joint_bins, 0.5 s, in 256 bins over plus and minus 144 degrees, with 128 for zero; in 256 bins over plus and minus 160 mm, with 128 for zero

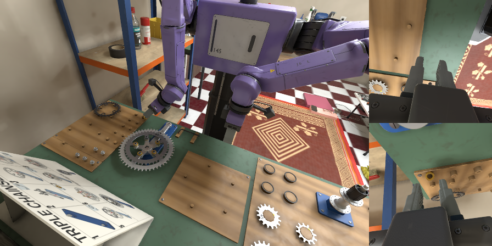R joints 126 -14 14 127 -64 -48 18, 324 -292 47, 1 -62 -78, 100 3 0, 30. L joints 113 35 54 125 -66 -71 13, 374 86 127, 0 0 -100, -100 -1 0, 24. Torso joints 817. Base. Camera 840 99 546, -70 -28 -65, -43 90 8

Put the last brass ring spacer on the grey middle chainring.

123 129 126 125 126 125 131 75 128 128 128 128 128 128 128 65 128 128 128 128
